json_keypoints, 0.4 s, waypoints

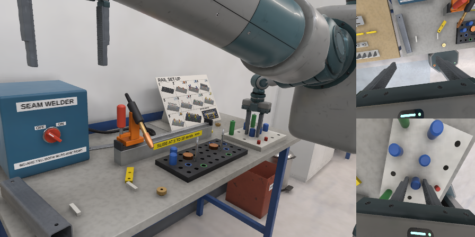R 466 -397 37, 0 0 -100, -99 -17 0, 45. L 419 509 399, 0 0 -100, 0 -100 0, 128. Base. Camera -98 726 444, 67 -69 -28, -71 -71 6
{"right": {"points": [466.4, -396.8, 157.2, 498.0, -391.2, 37.2, 434.4, -402.0, 37.3]}, "left": {"points": [419.7, 508.9, 518.8, 419.5, 434.7, 398.8, 419.4, 582.7, 398.7]}, "base": [0.0, 0.0, 0.000]}

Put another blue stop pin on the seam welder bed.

{"right": {"points": [465.9, -396.5, 157.3, 477.9, -394.3, 37.3, 453.8, -398.4, 37.3]}, "left": {"points": [419.4, 508.9, 519.0, 419.2, 434.8, 399.0, 419.1, 582.8, 398.9]}}
